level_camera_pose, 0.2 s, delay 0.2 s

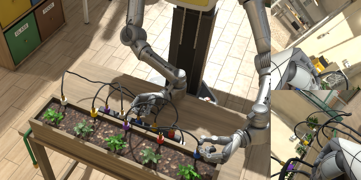R 21 1008 821, -36 1 -93, -93 3 36, 0, tips 18 42 123, 19 60 125, 7 47 80, -11 43 72. L 222 908 605, -98 1 18, 18 -4 98, 0, tips 18 -42 123, 19 -61 125, 6 -47 80, -11 -43 72. Base. Camera 1097, 1 72 69, 100 -1 0
R505752455464501407407503536000t500500500i500500500m500500500r500500500 L555727401402501518518496598000t500500500i500500500m500500500r500500500 B500500500

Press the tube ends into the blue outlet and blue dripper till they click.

R505753456464501407407503536000t505535479i508468475m500500496r500500496 L556728401t501494497i501508496m500500498r500500498
